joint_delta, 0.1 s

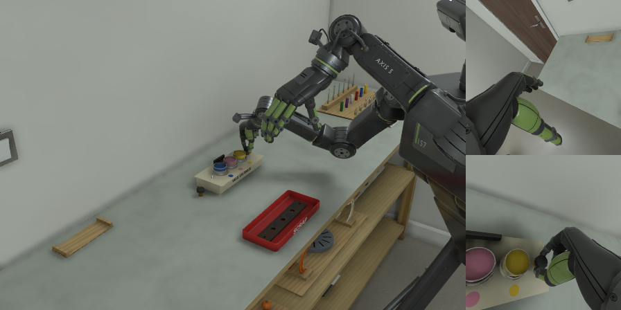R joints 10 36 26 94 -3 -97 53, 378 -622 68, 1 -1 -100, 11 -99 1, 10, tips 15 29 124, 15 65 125, 7 43 65, -10 41 58, -21 40 53. L joints 114 18 -75 81 76 -99 59, 533 45 451, 0 0 -100, -100 0 0, 96, tips 15 12 123, 21 -106 124, 4 -106 125, -13 -107 122, -28 -104 102. Torso joints 450. Base. Camera 965 908 885, -29 -84 -46, -95 33 0

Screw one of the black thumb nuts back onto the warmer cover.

R601477458409367401653499t500499500i500502500m500500501r500499501l500500501 L501499500500500499501500 B500500500
